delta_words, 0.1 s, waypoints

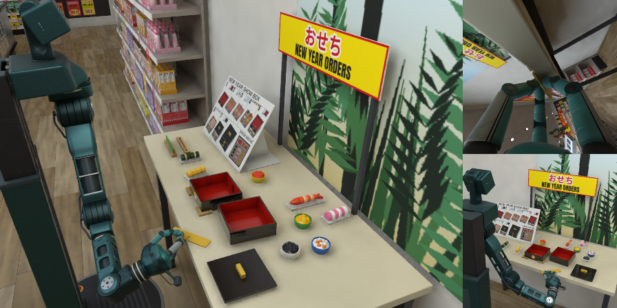R -178 803 901, 48 0 88, -76 50 41, 1, tips 0 -6 152, 11 6 152, -6 4 152. Base. Camera 810, -1 49 87, 100 2 0

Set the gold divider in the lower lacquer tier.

R up 6 tipnear 1 tipright 1 close 1t500512493i484491491m513492491 B500500500
